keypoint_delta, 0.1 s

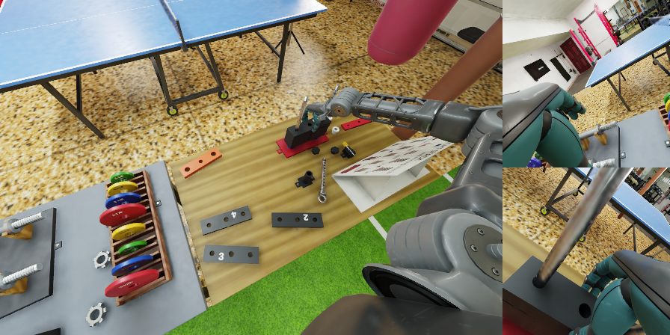R 262 628 585, 2 100 -1, -42 2 91, 50, tips 15 14 125, 24 78 125, 7 79 126, -10 43 55. L -481 392 -69, -27 92 28, 65 39 -65, 96, tips 15 12 123, 21 -106 124, 4 -106 125, -13 -107 122. Base. Head -45 60. Camera 759, 0 87 50, 100 0 0

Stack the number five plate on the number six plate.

R500503501493500514506499487t505545485i498477495m499478493r500500500 L500500501500500500500500500 B500500500 E500500
